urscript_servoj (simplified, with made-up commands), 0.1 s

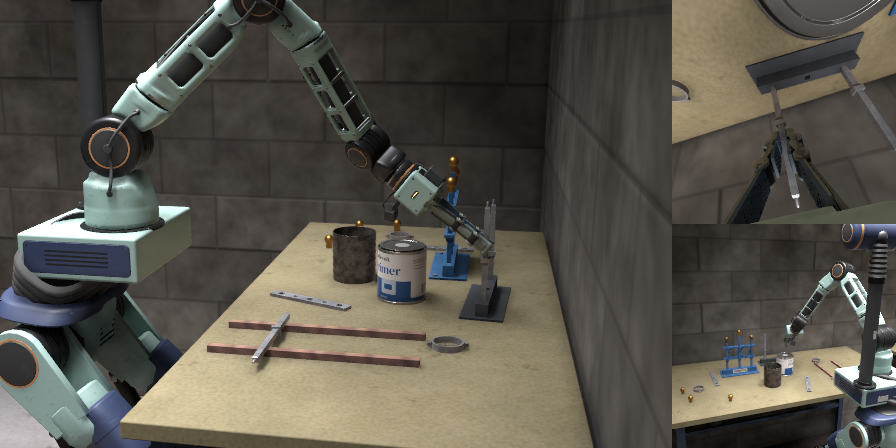R joints -8 39 18 111 -125 35 139, 674 153 141, 79 -7 -61, 9 100 0, 9. Torso joints 291. Base. Camera 679 -1389 533, -18 96 -23, 98 18 0
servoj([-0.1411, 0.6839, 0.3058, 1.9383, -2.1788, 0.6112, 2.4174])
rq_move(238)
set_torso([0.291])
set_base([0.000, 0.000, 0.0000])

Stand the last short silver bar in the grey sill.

servoj([-0.1395, 0.6956, 0.3083, 1.9374, -2.1935, 0.6209, 2.4296])
rq_move(254)
set_base([0.000, 0.000, 0.0001])
